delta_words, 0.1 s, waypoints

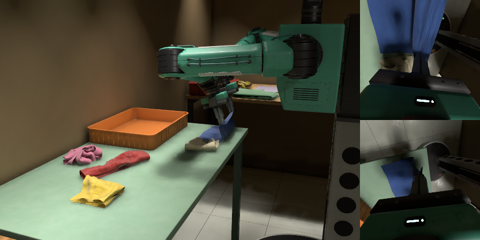R 244 384 1648, 29 95 -12, 87 -32 -37, 2. L 178 399 1479, 29 95 -12, 87 -32 -37, 2. Base. Camera 489, 0 26 97, 100 1 0

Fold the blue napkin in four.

R left 21 down 8 away 7 tipnear 1 tipright 4 open 2 L left 17 down 7 away 8 tipnear 2 tipright 4 open 2 B499500500
